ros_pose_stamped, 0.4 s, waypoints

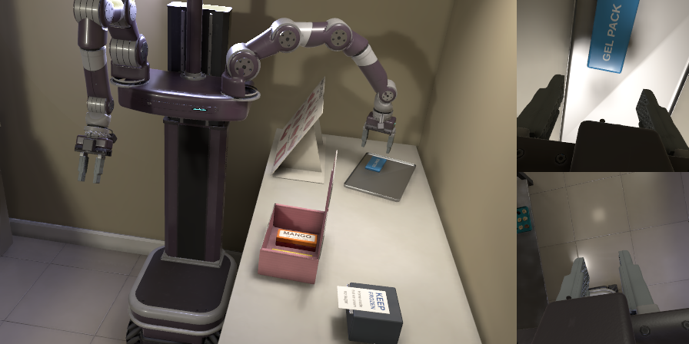R 403 -200 904, 49 -1 -87, -3 -100 0, 35. L -78 684 910, -16 4 -99, 31 95 -1, 81. Base. Camera 1683 392 1667, -88 -7 -46, -11 99 8
right_pose: {position: {x: 0.4026, y: -0.1998, z: 0.9044}, orientation: {x: 0.967, y: -0.012, z: 0.255, w: 0.004}}
right_gripper: {position: 0.0352}
left_pose: {position: {x: -0.0782, y: 0.6841, z: 0.9102}, orientation: {x: -0.159, y: -0.984, z: -0.006, w: 0.083}}
left_gripper: {position: 0.0810}
base: {forward: 0.0000, left: 0.0000, turn_left: 0.000}

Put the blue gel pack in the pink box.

right_pose: {position: {x: 0.4030, y: -0.2000, z: 0.9041}, orientation: {x: 0.967, y: -0.013, z: 0.255, w: 0.004}}
left_pose: {position: {x: -0.0870, y: 0.6912, z: 0.9102}, orientation: {x: -0.141, y: -0.986, z: -0.016, w: 0.088}}
base: {forward: -0.0003, left: 0.0002, turn_left: -0.001}
